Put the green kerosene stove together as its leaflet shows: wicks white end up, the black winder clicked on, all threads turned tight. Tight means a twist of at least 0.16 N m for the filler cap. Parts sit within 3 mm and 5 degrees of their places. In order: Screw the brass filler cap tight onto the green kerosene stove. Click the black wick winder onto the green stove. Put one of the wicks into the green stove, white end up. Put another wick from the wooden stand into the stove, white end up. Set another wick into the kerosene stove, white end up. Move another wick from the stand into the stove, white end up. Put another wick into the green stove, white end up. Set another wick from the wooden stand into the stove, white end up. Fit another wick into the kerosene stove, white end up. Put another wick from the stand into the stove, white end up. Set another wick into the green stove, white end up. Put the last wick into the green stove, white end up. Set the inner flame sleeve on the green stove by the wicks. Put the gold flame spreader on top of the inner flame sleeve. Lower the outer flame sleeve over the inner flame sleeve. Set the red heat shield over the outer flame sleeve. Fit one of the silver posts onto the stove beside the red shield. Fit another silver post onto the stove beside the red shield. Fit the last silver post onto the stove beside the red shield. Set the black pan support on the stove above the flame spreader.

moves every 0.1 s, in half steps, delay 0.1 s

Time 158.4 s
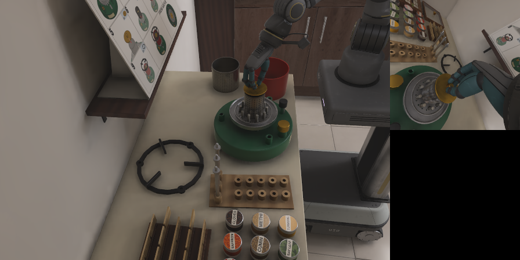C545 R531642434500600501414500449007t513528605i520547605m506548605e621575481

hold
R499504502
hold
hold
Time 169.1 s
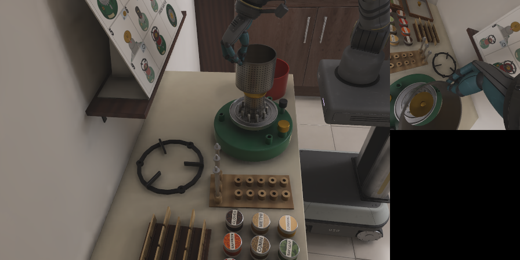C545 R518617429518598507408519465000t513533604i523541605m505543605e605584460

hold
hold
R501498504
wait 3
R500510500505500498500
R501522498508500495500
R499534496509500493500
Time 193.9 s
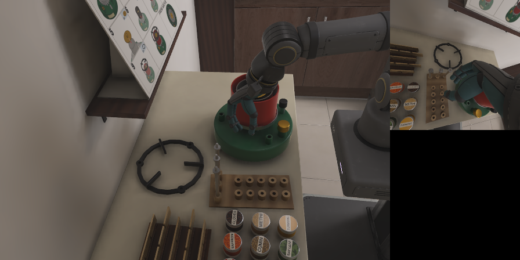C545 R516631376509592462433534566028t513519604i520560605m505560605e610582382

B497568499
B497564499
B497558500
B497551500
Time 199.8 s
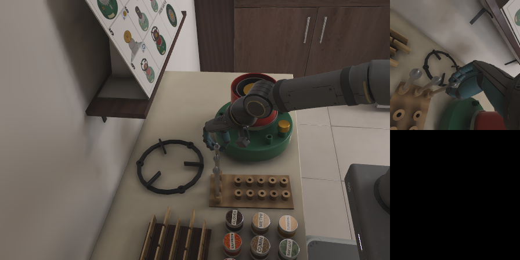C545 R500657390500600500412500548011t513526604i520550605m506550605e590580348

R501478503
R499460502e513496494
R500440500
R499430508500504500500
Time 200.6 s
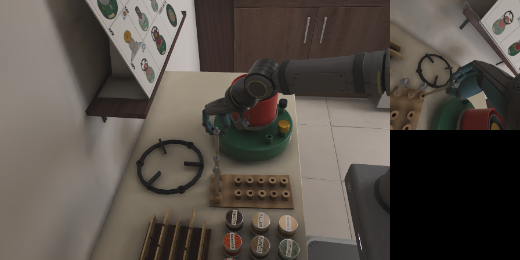C545 R501643393500600500416500554011t513526604i520550605m505550605e593579347

R513442617501572498500
R512452619500576500500
R512460619502576501500
R511472615502572501500
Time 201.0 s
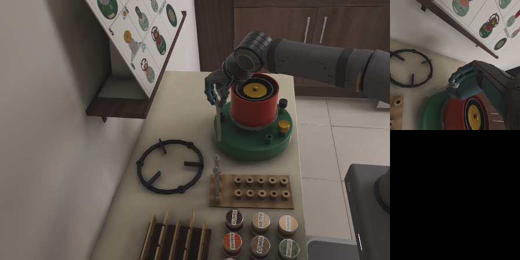C545 R503633411500600499442501581011t513526604i520550605m505550605e583584345

R511484610502566501500
R511498598500556500500
R508508582500548500500
R508516560500536500500
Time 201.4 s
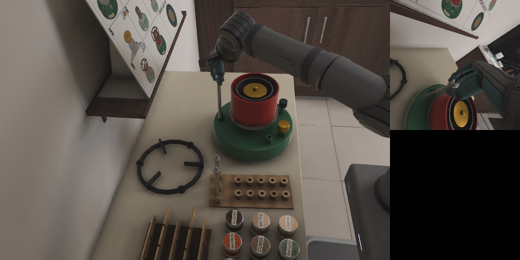C545 R504629429500600500478500598011t513526604i520550605m505550605e570593351

R506518543502526501500
R503518527502516501500
R502514513
R500510506500504500500
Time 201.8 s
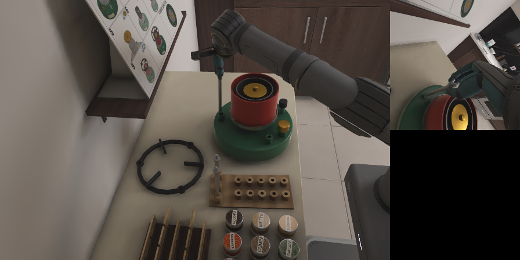C545 R505632438500600500496500600011t513526604i520550605m505550605e565598357

R501504503
hold
hold
hold
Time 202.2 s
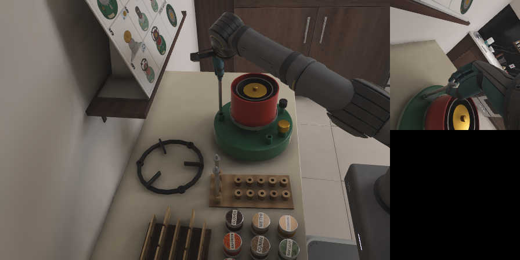C545 R505634438500600500498500600011t513526604i520550605m505550605e564599358

hold
hold
hold
hold
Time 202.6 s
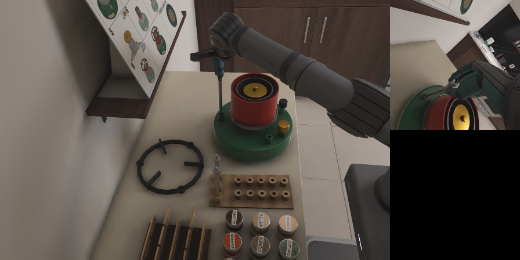C545 R505634438500600500497500600011t513526604i520550605m505550605e564599358

hold
hold
R501498498
hold
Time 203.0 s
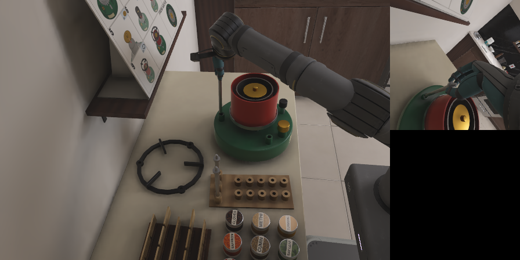C545 R505634438500600500497500600011t513526604i520550605m505550605e564599358

hold
R502500501
hold
hold
R503504503
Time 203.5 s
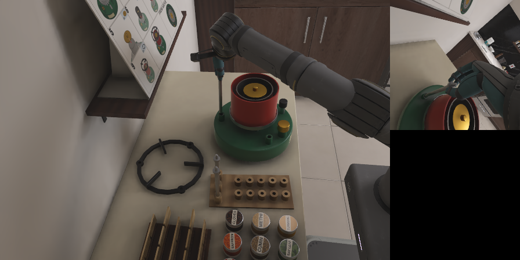C545 R506634438500600500497500600011t513526604i520550605m505550605e564599357

R505508504
R505512504
R501512503
R500512500
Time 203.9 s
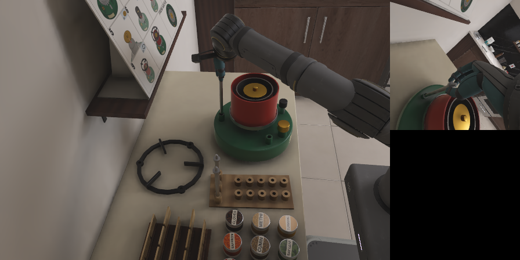C545 R506635438500600500497500600011t513526604i520550605m505550605e564599357

R500512500
R500508500
hold
hold
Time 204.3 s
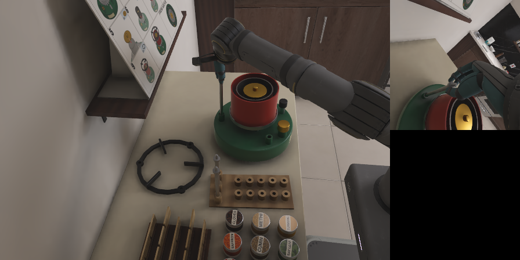C545 R506637438500600500497500600011t513526604i520550605m505550605e564599356

hold
R500506500e496506494
R500514500
R500522500
R500526500
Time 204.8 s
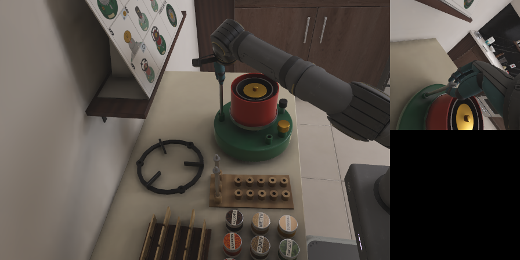C545 R506638438500600500497500600011t513526604i520550605m505550605e563600356

R500524500
R500518500
R500510500
hold
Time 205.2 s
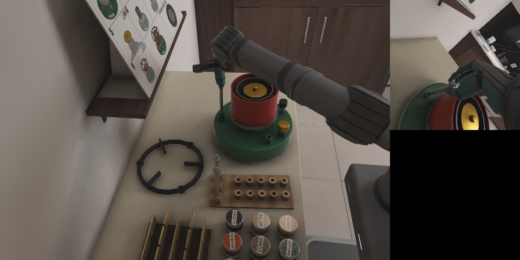C545 R506642438500600500497500600011t513526604i520550605m505550605e563601355

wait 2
Rt501508498m500496498
R500496500t500503500i500498500m500499500
R500484500t500499500i500501500m500501500
R499470502t500499500i500502500m500501500
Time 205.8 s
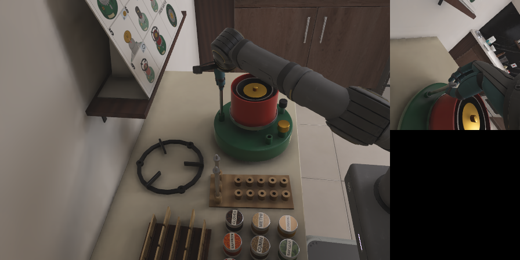C545 R506643438500600500497500600011t513526604i520550605m505550605e563601355

R499456502t500499500i500502500m500502500
R499450497500496500500t500498500i500503500m500503500
R490454475500486500500t500494500i500507500m500508500
R481464446500474500500t500495500i500507500
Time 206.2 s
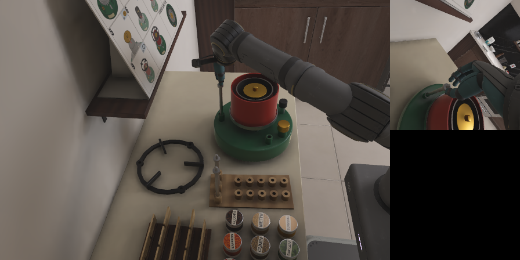C545 R506637438500600500497500600015t513524604i520553605m505552606e564599356

R472480409500454500500
R469492382500438500500
R473504371500426500500e572446437
R477512370500422500500
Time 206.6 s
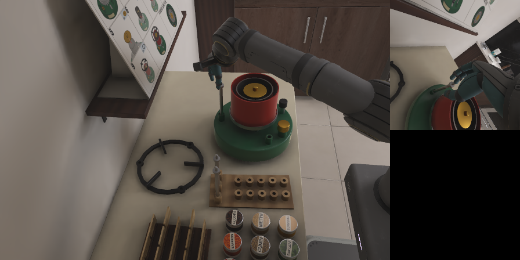C545 R502632426500600500476500597027t513520604i520559605m505559605e570594349

R484518375498420499500
R488524376498420499500
R495532375498420499500
R500540377500422500500
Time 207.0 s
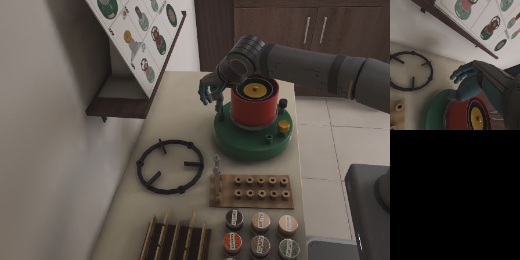C545 R499635404500600500435500576027t513519604i520559605m505559605e583585343

R505552387500430500500
R508558407500442500500
R506556438498458499500
R504544465498474499500
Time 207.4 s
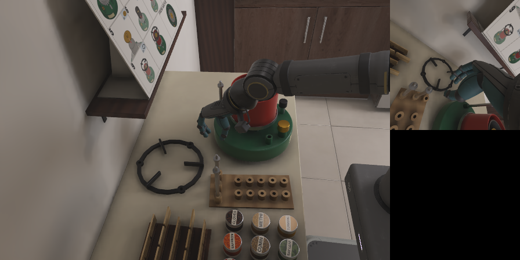C545 R499643385500600501410499544027t513519604i520559605m505559605e595578347

R502528488
hold
hold
hold
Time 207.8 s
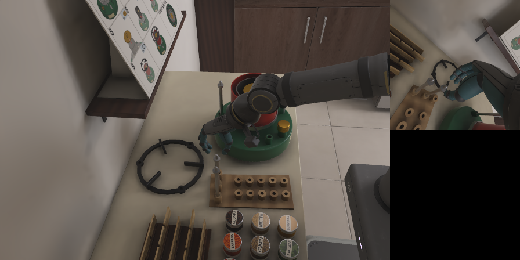C545 R500649381500600500406500533027t513519604i520560605m505559605e596578349

hold
R498510499500498500500
R498520499
R498532499
R500536500
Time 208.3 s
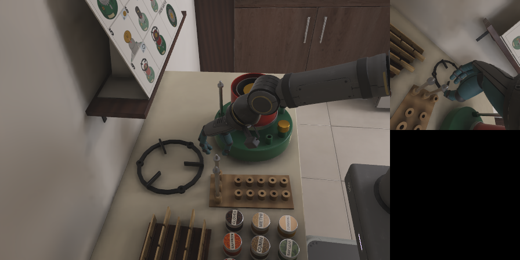C545 R500650380500600500405500532027t513519604i520560605m505559605e595578349

R500532500
R499524502
hold
R499506502
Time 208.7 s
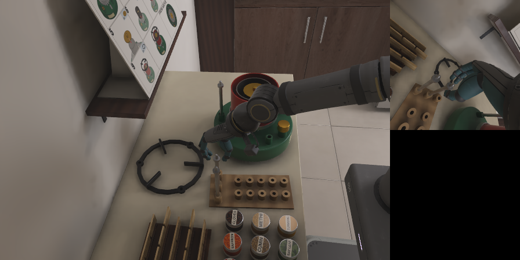C545 R500655380500600500405500532027t513519604i520560605m505559605e593579349

hold
hold
hold
R500502500t500505500i500495500m501495500
hold
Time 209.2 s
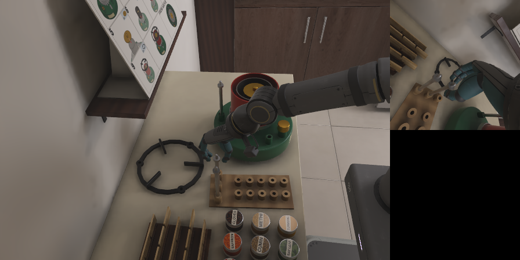C545 R500656380500600500405500532027t513519604i520559605m505559605e593579349

Rt500505500i500495500m500495500
R499500502t500504500i500495500m500494500
Rt500504500i500495500m500494500
Rt500504500i500495500m500494500
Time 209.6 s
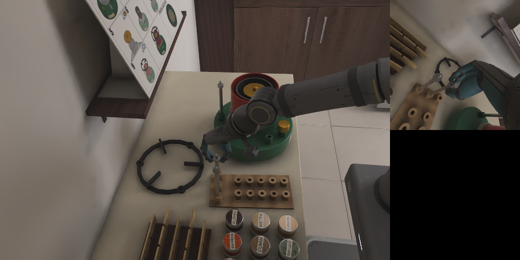C545 R500656380500600500405500532014t513525605i520553605m506552606e593579349

Rt500499500i500495500m500500499
Rt500503499i499499500m500497499
Rt500508498i499498499m500496498
Rt501511497m499495498
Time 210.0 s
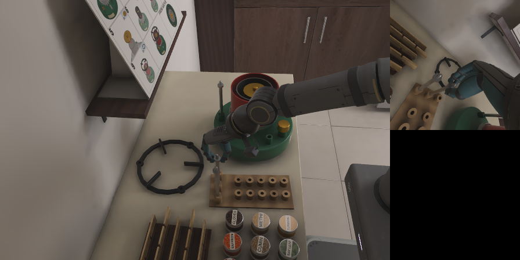C545 R500656380500600500405500532013t513524605i520550606m506550606e593579349

Ri499497498
Rt500509498
Rt500508498m500495498
hold
